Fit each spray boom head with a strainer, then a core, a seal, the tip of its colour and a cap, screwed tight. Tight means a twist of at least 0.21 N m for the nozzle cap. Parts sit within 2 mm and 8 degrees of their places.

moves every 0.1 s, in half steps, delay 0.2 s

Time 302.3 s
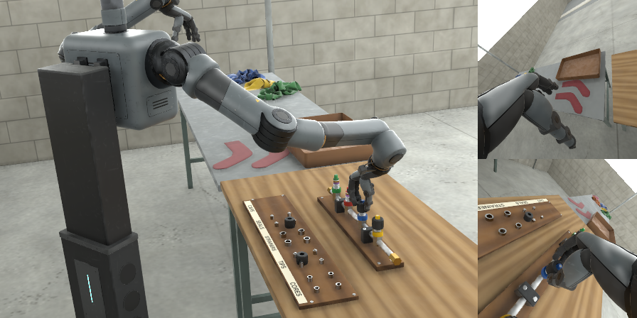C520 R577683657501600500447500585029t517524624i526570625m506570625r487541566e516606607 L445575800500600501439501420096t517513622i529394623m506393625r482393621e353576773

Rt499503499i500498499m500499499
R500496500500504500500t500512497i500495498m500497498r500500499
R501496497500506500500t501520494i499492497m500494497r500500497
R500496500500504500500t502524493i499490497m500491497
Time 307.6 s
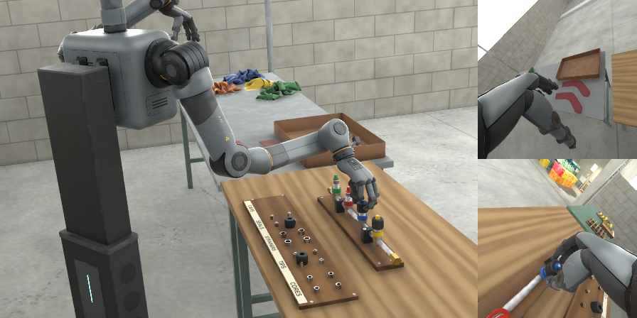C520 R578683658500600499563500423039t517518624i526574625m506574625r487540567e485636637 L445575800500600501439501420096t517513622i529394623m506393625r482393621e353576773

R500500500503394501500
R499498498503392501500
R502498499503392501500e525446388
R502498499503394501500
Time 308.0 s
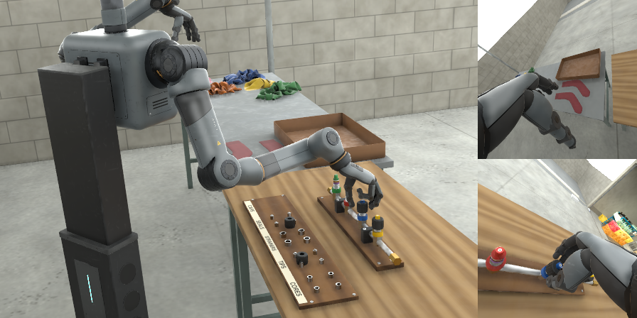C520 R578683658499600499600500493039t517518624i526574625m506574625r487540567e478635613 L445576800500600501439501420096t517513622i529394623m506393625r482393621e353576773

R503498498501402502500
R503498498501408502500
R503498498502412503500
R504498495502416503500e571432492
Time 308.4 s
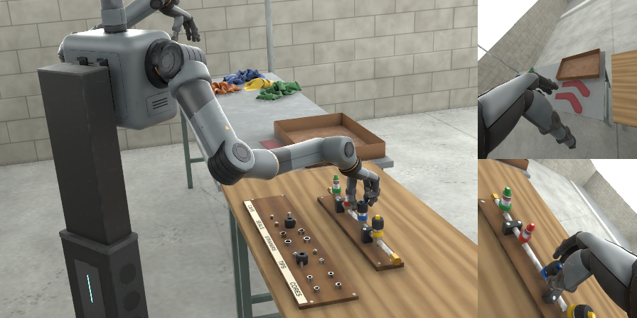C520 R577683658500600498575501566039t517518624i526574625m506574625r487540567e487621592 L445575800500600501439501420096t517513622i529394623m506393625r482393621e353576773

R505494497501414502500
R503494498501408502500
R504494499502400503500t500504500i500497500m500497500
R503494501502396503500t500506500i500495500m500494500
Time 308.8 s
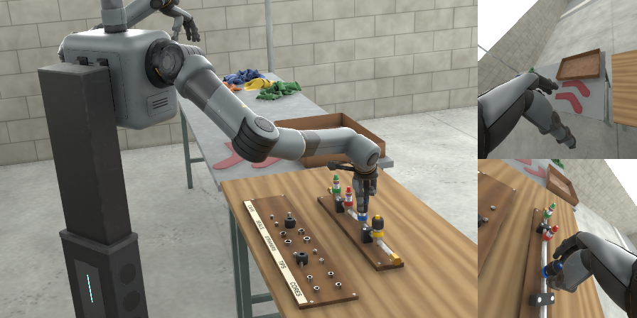C520 R577683657501600498518502598039t517518624i526574625m506574625r487540567e502606589 L445575800500600501439501420096t517513622i529394623m506393625r482393621e353576773

R503494501501394502500
R503496501499396503500t500505500i500495500m500494500
R503494501499406503500t500505500i500495500m500494500
R500492500499444503500t500505500i500495500m500494500
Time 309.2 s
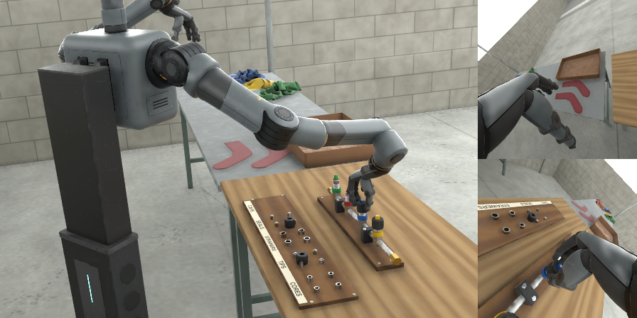C520 R577683657502600500442501582029t517524624i526570625m506569625r487540567e516605606 L445575800500600501439501420096t517513622i529394623m506393625r482393621e353576773

R500494500t500500499i500495500m500500499
R501496497498500501500t500506498i500498499m500497498 L499498496
R501496497500506500500t500515496i500495498m500493497r500500497 L499498496
Rt501522494i499492497m500489496
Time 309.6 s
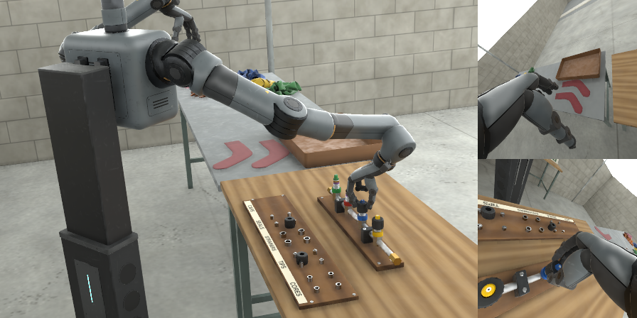C520 R578683658500600500418500557025t517524624i525566625m506566625r487540567e522604620 L445576800500600501439501420096t517513622i529394623m506393625r482393621e353576773

Rt502522494i499490497r500500497
Rm500488495r500500497
Rt502520494r500500497
Rr500500497
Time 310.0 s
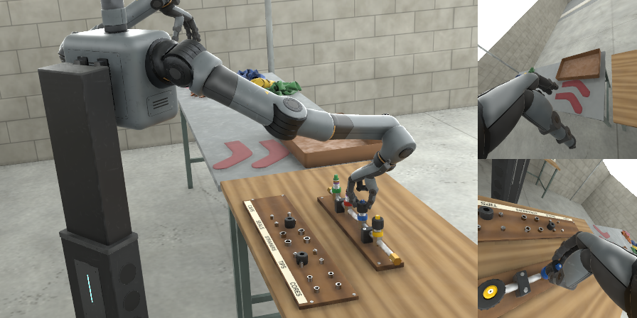C520 R578683657500600501420500559022t517527623i525566624m506566625r487540564e522604620 L445576800500600501439501420096t517513622i529394623m506393625r482393621e353576773

Rr500500497 L497498499
R498496501
R498494501r500501497
hold
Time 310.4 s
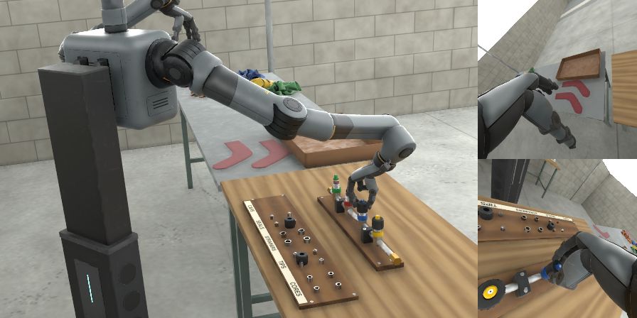C520 R578683657500600500420500559022t517527623i525566624m506566625r487540560e522604620 L445575800500600501439501420096t517513622i529394623m506393625r482393621e353576773

hold
Rm500488496r500501499
hold
R497494499500524500500
R497496499499564498500
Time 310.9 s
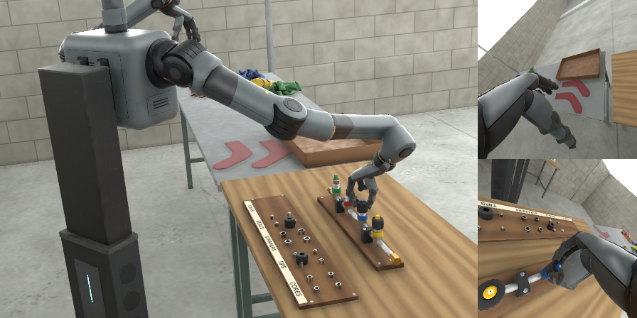C520 R578683657500600500420500559022t517527623i525566624m506566625r487542557e522604619 L445575800500600501439501420096t517513622i529394623m506393625r482393621e353576773

R500496500499594498500
R500496500502604499500
R500496500502604499500e439498404
R500498500501600497500
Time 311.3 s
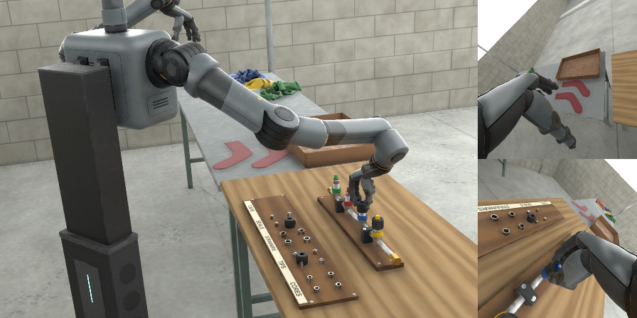C520 R578683657500600499460501592022t517527623i525566624m506566625r487542557e516606606 L445575800500600501439501420096t517513622i529394623m506393625r482393621e353576773

R501498502501596497500e441504438
R500498500501592497500e433528463 L500500500
R500498500501590497500
R500498500501592497500e427568509
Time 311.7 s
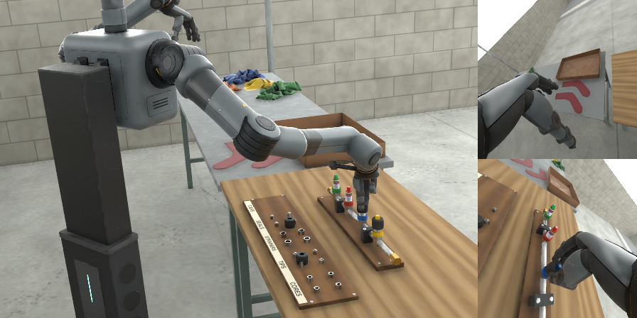C520 R577683658500600499533501594022t517527623i525566624m506566625r487542557e503606589 L445575800500600501439501420096t517513622i529394623m506393625r482393621e353576773

R500498500501592497500
R500498500499596498500
R500498500499602498500
R500498500499606498500
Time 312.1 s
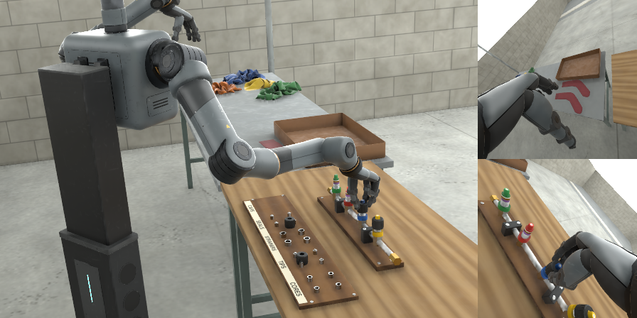C520 R578683658500600500586500551022t517527623i525566624m506566625r487542557e487620590 L445575800500600501439501420096t517513622i529394623m506393625r482393621e353576773

R499498498499608498500
R499498498497608499500
R499498498498606501500e522516607
R501498497499606498500
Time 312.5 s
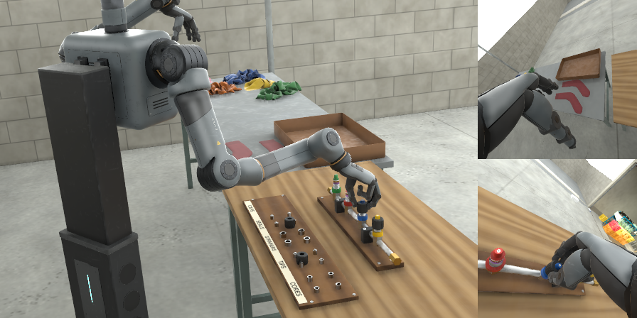C520 R578683658500600501596500473022t517527623i525566624m506566625r487542557e477635612 L445575800500600501439501420096t517513622i529394623m506393625r482393621e353576773

R501498497497606499500
R501496497498606501500
R501496497500606500500 L499500498
R499496496499604498500
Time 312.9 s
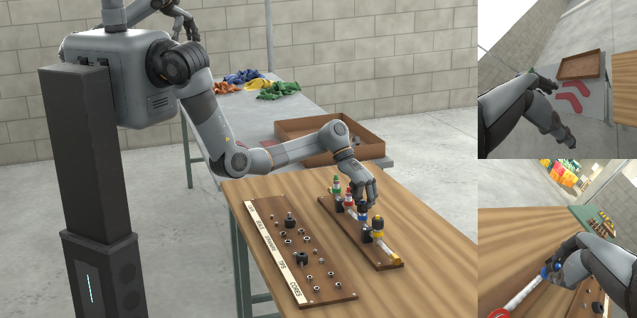C520 R578683658500600500546501411022t517527624i525565624m506565625r487542557e484636636 L445575800500600501439501420096t517513622i529394623m506393625r482393621e353576773

R499496496497600499500t503520494m500490495r500501499
R499496498498572501500t502510498i500496499m500495498 L496498498
R500496500500532500500t501500500i500501500m500501500r500499500
Rt500499500i500501500r500499501
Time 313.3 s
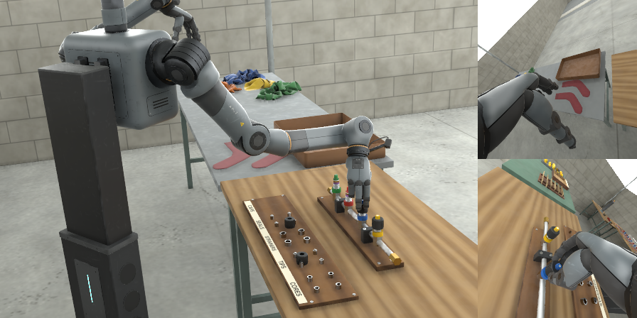C520 R578683657499600500472500404022t517526624i525565624m506565625r486543556e499626655 L445576800500600501439501420096t517513622i529394623m506393625r482393621e353576773

Rt500498500i500502500m500501500
Rt500499500i500502500m500502500
Rt500498500i500503500m500503500
R500500500t500494500i501506500m500508500r500499504
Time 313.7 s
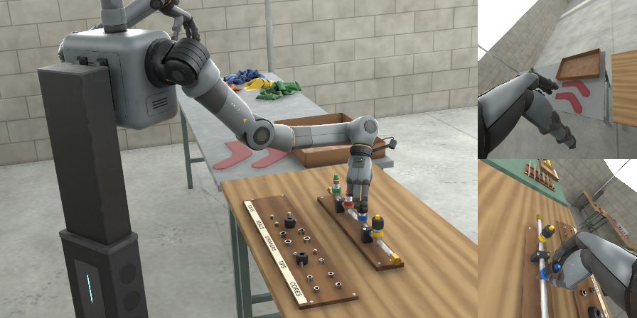C520 R578682657500600500465500406027t517524624i525567624m506567625r487542557e502623657 L445575800500600501439501420096t517513622i529394623m506393625r482393621e353576773

Ri501506500m500506499r500499505
Rt500497500r500498506
Rr500499506
hold
